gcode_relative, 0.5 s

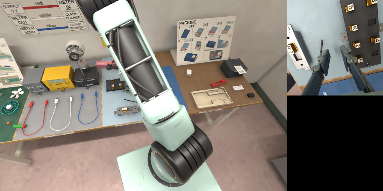R 503 24 75, 1 0 -100, 98 -19 1, 30. Base. Camera -14 110 755, 52 -19 -83, -35 -94 0

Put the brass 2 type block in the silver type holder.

G91 G1 X54.5 Y-21.1 Z-7.4 A-0.1 B0.1 C0.5 S30.1
